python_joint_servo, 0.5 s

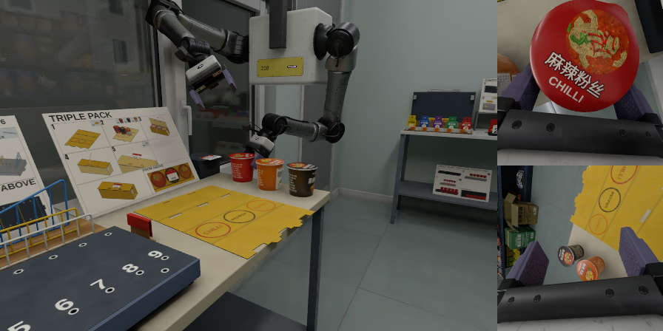R joints 107 17 -125 98 -82 16 55, 558 50 313, 25 65 -72, 45 -74 -51, 94. L joints -24 -8 -28 122 -11 -67 168, 309 0 63, 52 -30 -80, -50 -86 0, 94. Torso joints 485. Base. Camera 1228 600 321, -81 -53 -24, -55 84 0
right.servo_j([1.872, 0.304, -2.176, 1.706, -1.436, 0.273, 0.960])
right.gripper.move(0.094)
left.servo_j([-0.424, -0.147, -0.483, 2.135, -0.191, -1.161, 2.926])
left.gripper.move(0.094)
torso.move(0.485)
base.move(0.000, 0.000, 0.000)

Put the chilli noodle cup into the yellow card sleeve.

left.servo_j([-0.402, -0.142, -0.479, 2.084, -0.184, -1.127, 2.940])
left.gripper.move(0.091)
